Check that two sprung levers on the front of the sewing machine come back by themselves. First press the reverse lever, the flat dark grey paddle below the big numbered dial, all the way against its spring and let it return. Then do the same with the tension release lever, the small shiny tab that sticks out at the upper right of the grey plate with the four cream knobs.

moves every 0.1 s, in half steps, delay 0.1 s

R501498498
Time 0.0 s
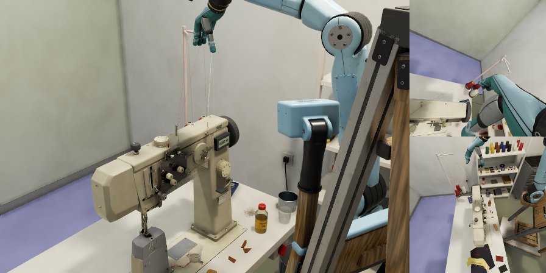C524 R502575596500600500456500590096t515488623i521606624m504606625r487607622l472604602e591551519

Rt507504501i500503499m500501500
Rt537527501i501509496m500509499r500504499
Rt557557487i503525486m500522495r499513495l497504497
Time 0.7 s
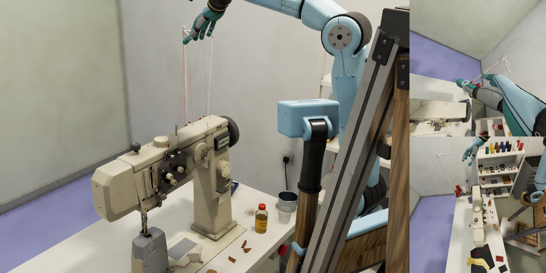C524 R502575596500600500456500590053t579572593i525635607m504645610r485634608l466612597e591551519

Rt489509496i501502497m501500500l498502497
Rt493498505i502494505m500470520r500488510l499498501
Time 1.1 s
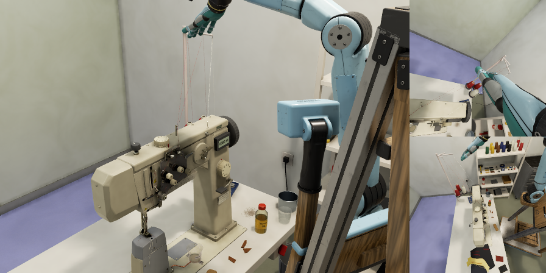C524 R502575596500600500456500590024t558601578i527636605m504644611r483640603l462617592e591551519

Rt479482512i502481510m501426443r506416449l516424470
Rt482490504i501489504r503460440l511452450
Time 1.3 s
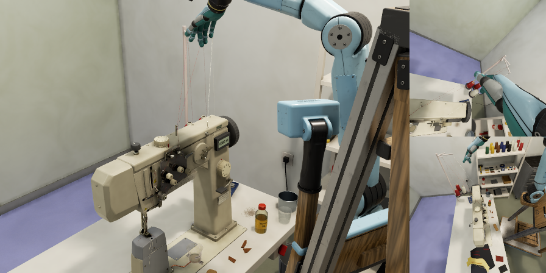C524 R502575596500600500456500590000t550591589i528621617m505565617r487577619l467585606e591551519

Rt490497499i500494501l507487464
Rt498498500i500497500m500500493
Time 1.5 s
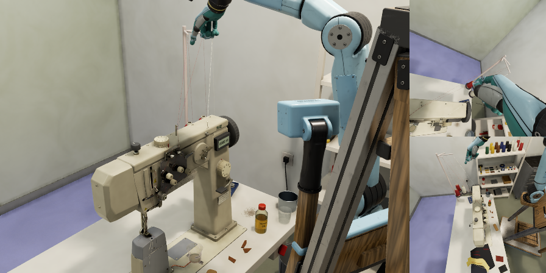C524 R502575596500600500456500590000t534581593i529609622m505539570r490537564l477536563e591551519

Rt500497502i500501499m500501495l501500497
R507506494t500496502
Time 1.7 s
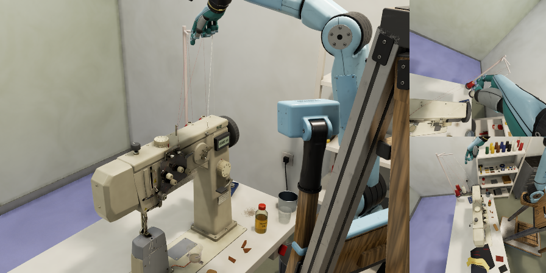C524 R502575596500600500456500590000t533581593i529608622m505539567r490537559l478536558e591551519

R515516487l500500498
R530534474l500500498
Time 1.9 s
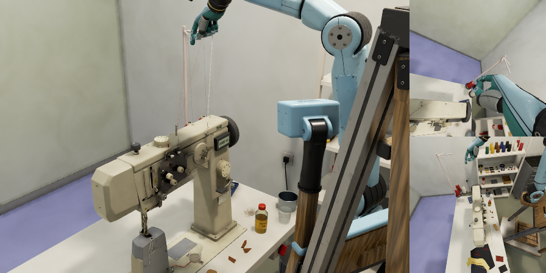C524 R502575596500600500456500590000t533579594i529609621m505540565r490537559l478536557e591551519

R543554458500502500500
R555576448l500501499
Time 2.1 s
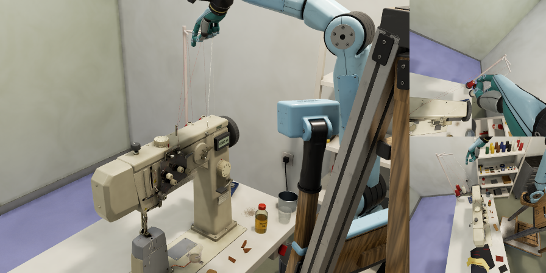C524 R504577594500600500456500590000t533578594i529610621m505540564r490537559l478536556e593551517

R563594439498504499500l500501499
R566608438498506499500
